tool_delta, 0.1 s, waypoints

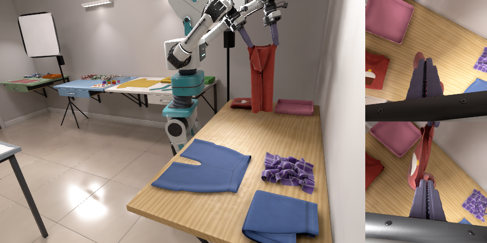R 390 120 1388, 48 86 -18, 5 -24 -97, 2. L 543 122 1398, 16 96 -22, 6 -23 -97, 3. Base. Camera 1369, -3 38 92, 100 8 0

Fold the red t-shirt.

R499507499499501493498 L499498498496502494503 B500500500
